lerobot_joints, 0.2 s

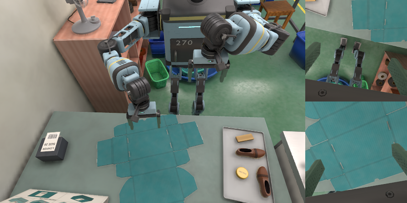R joints 108 33 -87 75 84 -85 35, 622 -222 590, 20 3 -98, 12 -99 0, 110. L joints 119 7 -68 70 94 -115 66, 498 24 766, 0 0 -100, 0 -100 0, 110. Torso joints 478. Base. Camera 1006 -86 1280, -60 -13 -79, -10 99 -9
{"right_j1.pos": 108.5, "right_j2.pos": 33.1, "right_j3.pos": -86.8, "right_j4.pos": 74.6, "right_j5.pos": 83.7, "right_j6.pos": -84.6, "right_j7.pos": 34.9, "right_grip.pos": 100, "left_j1.pos": 118.8, "left_j2.pos": 6.7, "left_j3.pos": -68.5, "left_j4.pos": 69.7, "left_j5.pos": 94.0, "left_j6.pos": -115.5, "left_j7.pos": 66.2, "left_grip.pos": 100, "t1.pos": 478.0, "forward.pos": 0.0, "left.pos": 0.0, "turn_left.pos": 0.0}

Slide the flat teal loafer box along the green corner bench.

{"right_j1.pos": 108.4, "right_j2.pos": 33.2, "right_j3.pos": -86.8, "right_j4.pos": 74.6, "right_j5.pos": 83.7, "right_j6.pos": -84.6, "right_j7.pos": 34.9, "right_grip.pos": 100, "left_j1.pos": 118.8, "left_j2.pos": 6.7, "left_j3.pos": -68.5, "left_j4.pos": 69.6, "left_j5.pos": 94.0, "left_j6.pos": -115.5, "left_j7.pos": 66.2, "left_grip.pos": 100, "t1.pos": 478.0, "forward.pos": 0.0, "left.pos": -30.5, "turn_left.pos": 0.0}
